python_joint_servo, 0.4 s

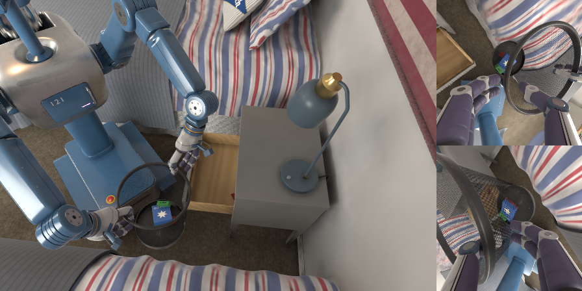R joints 130 -8 65 35 -70 72, 634 -51 481, -8 45 -89, 16 -88 -45, 1, tips 0 -9 144, 12 9 145, -12 9 145. L joints 146 7 85 26 -60 83, 601 162 523, 6 -46 -88, 16 -87 47, 29, tips 0 24 146, 12 -23 147, -12 -23 147. Torso joints 489. Camera 990 -12 1256, -43 37 -83, 63 78 2
right.servo_j([2.272, -0.145, 1.135, 0.604, -1.215, 1.261])
right.gripper.move(0.001)
right.move_thumb(0.000, -0.009, 0.144)
right.move_index(0.012, 0.009, 0.145)
right.move_middle(-0.012, 0.009, 0.145)
left.servo_j([2.541, 0.121, 1.491, 0.452, -1.043, 1.445])
left.gripper.move(0.029)
left.move_thumb(0.000, 0.024, 0.146)
left.move_index(0.012, -0.023, 0.147)
left.move_middle(-0.012, -0.023, 0.147)
torso.move(0.489)

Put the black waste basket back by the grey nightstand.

right.servo_j([2.273, -0.138, 1.137, 0.617, -1.220, 1.251])
right.gripper.move(0.000)
right.move_thumb(0.000, 0.012, 0.131)
right.move_index(0.012, -0.006, 0.139)
right.move_middle(-0.012, -0.007, 0.138)
left.servo_j([2.450, 0.111, 1.537, 0.517, -0.925, 1.354])
left.gripper.move(0.013)
left.move_thumb(0.000, 0.016, 0.146)
left.move_index(0.012, -0.014, 0.147)
left.move_middle(-0.012, -0.016, 0.146)
